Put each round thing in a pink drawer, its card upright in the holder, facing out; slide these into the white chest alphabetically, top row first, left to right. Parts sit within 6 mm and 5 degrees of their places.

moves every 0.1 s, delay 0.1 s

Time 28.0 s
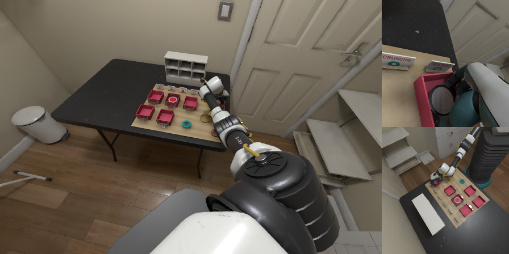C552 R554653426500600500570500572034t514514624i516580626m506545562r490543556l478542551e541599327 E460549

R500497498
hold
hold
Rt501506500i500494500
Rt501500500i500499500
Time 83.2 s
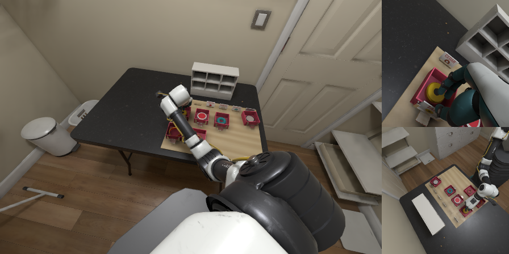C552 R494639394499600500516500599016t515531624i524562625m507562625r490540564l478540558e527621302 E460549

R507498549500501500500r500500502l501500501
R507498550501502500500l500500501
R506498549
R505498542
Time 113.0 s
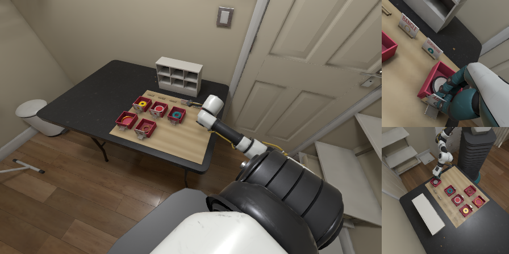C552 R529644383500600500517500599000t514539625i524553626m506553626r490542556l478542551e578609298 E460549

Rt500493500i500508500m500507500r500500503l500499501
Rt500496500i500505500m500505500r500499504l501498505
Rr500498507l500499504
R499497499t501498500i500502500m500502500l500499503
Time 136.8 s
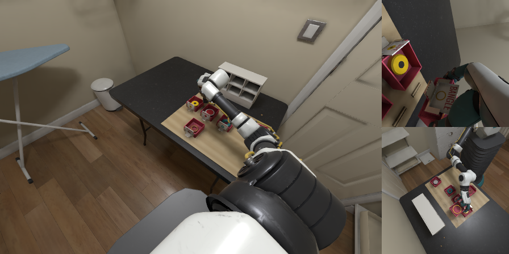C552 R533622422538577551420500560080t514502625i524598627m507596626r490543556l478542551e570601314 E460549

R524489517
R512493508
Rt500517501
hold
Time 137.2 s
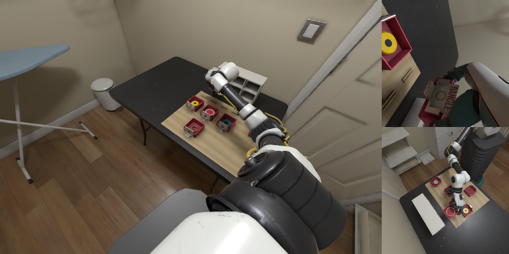C552 R542618428538577551420500560080t514502625i524598627m507596626r490543556l478542551e574594318 E460549

R499498498500501499500
hold
hold
R505499507502500499500
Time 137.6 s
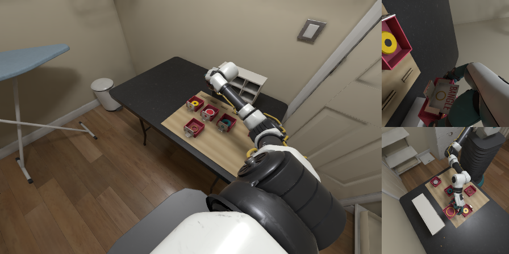C552 R542618428539577551420500561080t514502626i524598627m507596626r490543556l478542551e573594318 E460549

R511499516503500498500
R514499521503500499500
R515499522502500499500
R516499521
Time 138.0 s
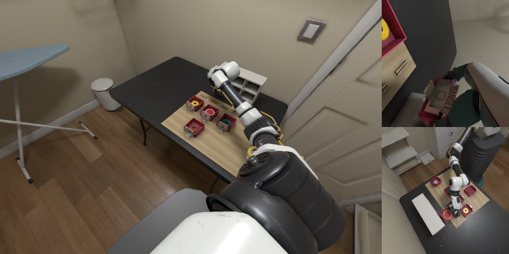C552 R547619436540575553420500561080t515502626i524598627m507596626r490543556l478542551e569595321 E460549

R516498519
R517497519
R516498519
R513498516
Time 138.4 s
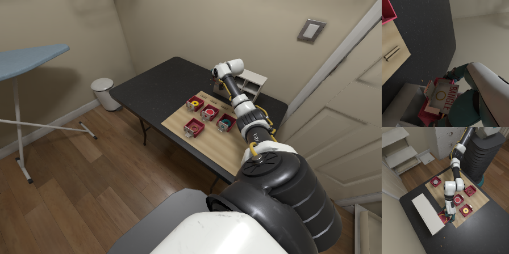C552 R555619446540575553420500561080t515502626i524598627m507596626r490543556l478542551e561591327 E460549

R509499510
R504498503
hold
R500498498501500500500t501517500m499488500
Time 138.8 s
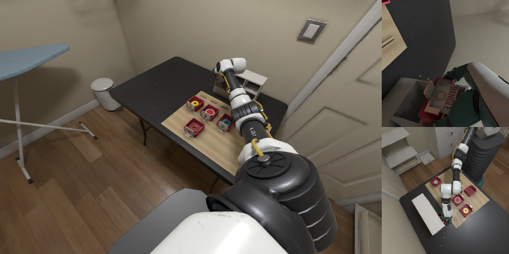C552 R558620450540575553420500560080t514502626i524598627m507596626r490543556l478542551e555586332 E460549

R500498498
hold
Rt501513501i500496501m500491500
Rt500504500i500499500m500497500
Rt500499500i500501500m500501500
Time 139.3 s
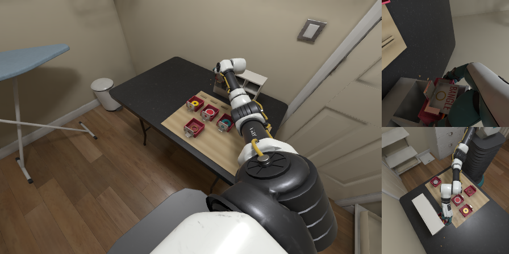C552 R558620450540574554420500560080t515502625i523598627m506596626r490543556l478542551e555586332 E460549

Rt500497500i500503499m500504500
Rt500497500i500503499m500504500
Rt500498501
Ri500500501
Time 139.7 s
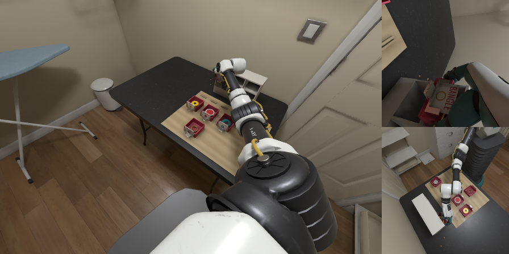C552 R558620450540574554420500560086t515498625i524600626m506599626r490543556l478542551e555586332 E460549

Ri500498501
hold
Ri500497501
Ri500497501
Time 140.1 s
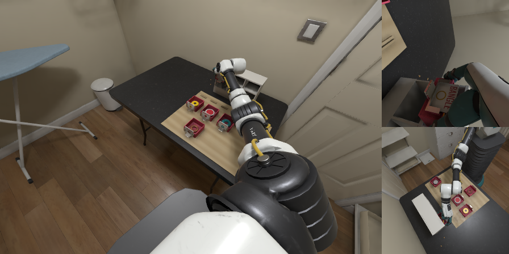C552 R558620450540574554420499560089t514496625i524600626m506600626r490543556l478542551e555586332 E460549

hold
Ri500497501
hold
Ri500496500
hold
Rt500502500
R499498497
R499498496i499498501
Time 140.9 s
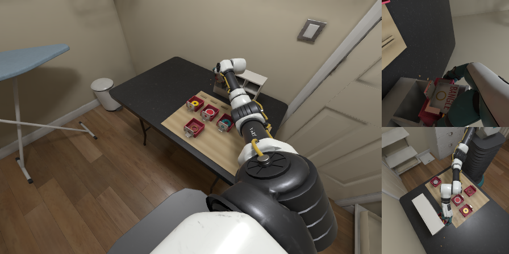C552 R558620450540574554420500560088t514496625i524598626m506600626r490543556l478542551e555586332 E460549

Ri499499501
Rt501501501
hold
hold
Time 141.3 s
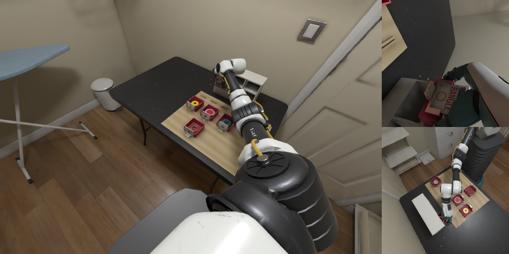C552 R558620450540574554420499560087t514497625i523598626m506600626r490543556l478542551e555587331 E460549

R500498498t500501500i500499500m500501500
hold
Ri501500500
Rm500501500
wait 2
Rt500501500i499500500
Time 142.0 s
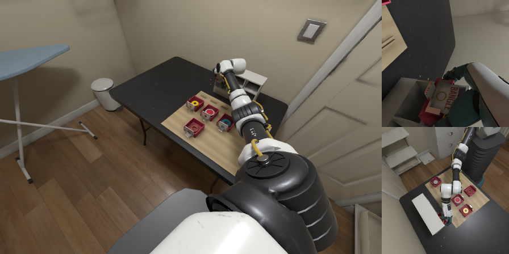C552 R558620450540574554420500560088t515498625i523599626m506601626r490543556l478542551e555587331 E460549

hold
Rt500502500
hold
Rt500499500
hold
hold
Rt500499500
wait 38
R494497489
R487497479
R485498475t500497500i501502500m500502500r500499502l500499501
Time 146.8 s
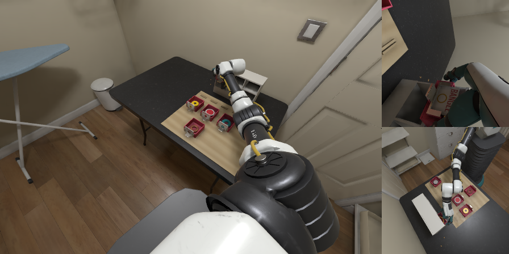C552 R556620447540574554420499560090t514496625i523599626m506601626r490543556l478542551e557588330 E460549

R488497477t500496499i501503499r500498506l501498505
R502498481t501496499i501503499r500498504l500499503
R517498485t501497499r500497505l501498506
R527497488i500504499r500498504
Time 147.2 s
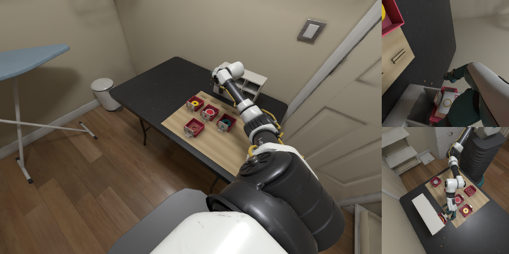C552 R554620439540574554420500561094t515492624i524599626m506603626r490541560l478540555e568593322 E460549

R530496492
R524497501t500499500i500504499l500500502
R516498511r500500502
R510498512l500500501
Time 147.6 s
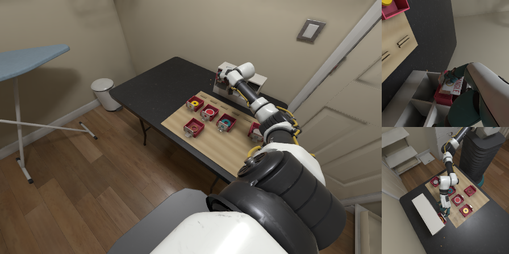C552 R565620438540574554420499560096t515490624i524603625m506603626r490539564l479539559e579586320 E460549

R506498508500500499500r500501501
R503498503r500501501
hold
hold
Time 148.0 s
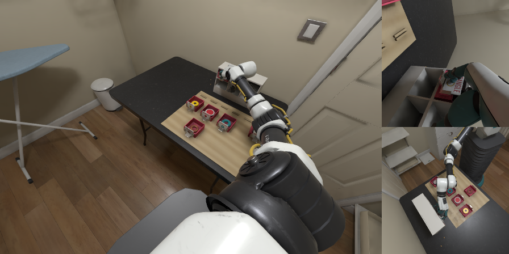C552 R568620442540574553420500560096t515490624i524604625m506603626r490540566l479539559e574587323 E460549

hold
R493497489
R485498478
R479501468
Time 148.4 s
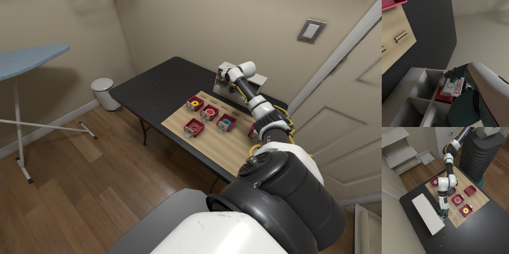C552 R566620439541574554420500560096t515490624i524604625m506603626r490540566l479539559e576587321 E460549

R473503462
R470506459
R469508458499500501500
R469509458
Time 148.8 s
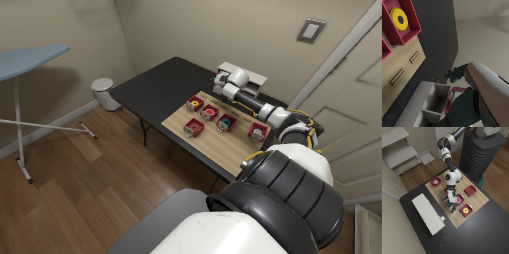C552 R554622423541574554420500560096t515490624i524604625m506603626r490540566l479539559e589581313 E460549

R470508459
R470508458499501501500
R470508458
R470509459
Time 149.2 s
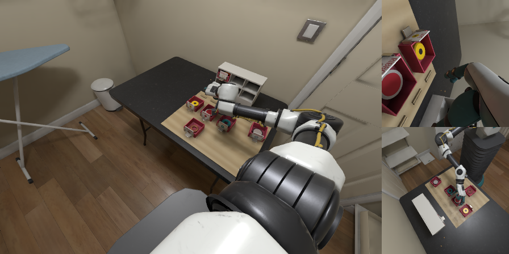C552 R540627405540575553421500561096t515490624i524604625m506603626r490540566l479539559e595574310 E460549

R470509460499500500500
R469508460
R468508459499500500500
R469508459499501500500
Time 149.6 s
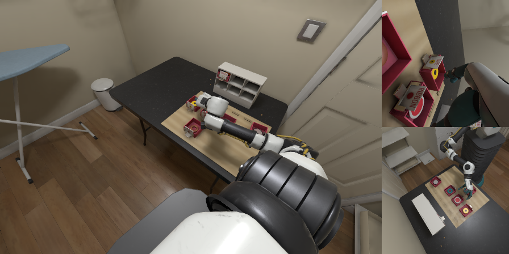C552 R527631388540575552421500561096t515490624i524604625m506603626r490540566l479539559e590597299 E460549

R469509460
R469509460
R470509461499500501500
R476507468
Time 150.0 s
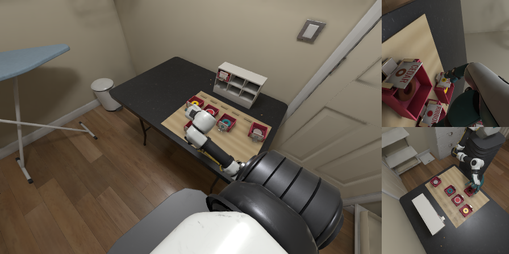C552 R514635371540576551421500562096t515490624i524604625m506603626r490540566l479539559e567623280 E460549

R483504477
R491502488
hold
hold
